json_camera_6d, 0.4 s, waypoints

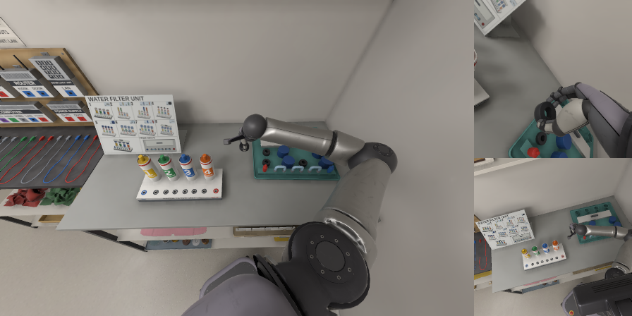R 28 -54 649, 0 62 78, -12 -78 62, 33, tips 12 16 105, 21 61 106, 5 62 105, -8 36 47. Base. Head -31 52. Camera 675, 0 -62 -78
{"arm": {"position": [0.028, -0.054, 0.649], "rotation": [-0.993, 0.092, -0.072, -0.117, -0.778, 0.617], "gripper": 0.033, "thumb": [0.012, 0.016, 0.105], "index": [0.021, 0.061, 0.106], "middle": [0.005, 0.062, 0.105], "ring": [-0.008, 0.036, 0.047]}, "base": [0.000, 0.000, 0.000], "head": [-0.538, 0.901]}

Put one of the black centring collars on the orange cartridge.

{"arm": {"position": [-0.110, -0.042, 0.599], "rotation": [-0.961, 0.212, -0.176, -0.275, -0.749, 0.603], "gripper": 0.018, "thumb": [0.013, 0.025, 0.103], "index": [0.020, 0.058, 0.105], "middle": [0.005, 0.057, 0.104], "ring": [-0.008, 0.035, 0.048]}, "base": [0.000, 0.000, 0.000], "head": [-0.539, 0.901]}
